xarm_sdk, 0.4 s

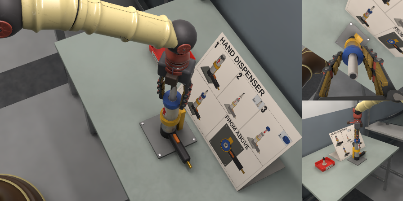R 646 -473 995, 0 -1 -100, 33 -94 1, 56. Camera 96 -819 2041, 41 32 -86, 65 -76 2
arm.set_servo_cartesian([645.9, -472.8, 994.7, 179.6, -0.1, 19.5])
arm.set_gripper_position(360)

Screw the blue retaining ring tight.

arm.set_servo_cartesian([643.8, -473.0, 995.6, 179.7, 0.3, 18.9])
arm.set_gripper_position(528)
